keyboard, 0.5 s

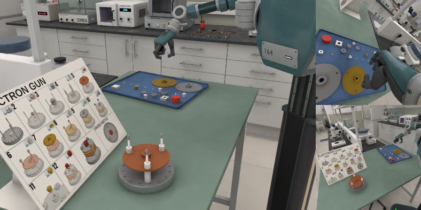R 28 389 1405, 0 100 0, -85 0 -53, 22, tips 17 21 106, 17 72 107, 6 44 74, -10 40 66, -21 39 60. Base. Camera 523, 0 41 91, 100 1 0

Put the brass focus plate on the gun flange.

> d1 f80 w21
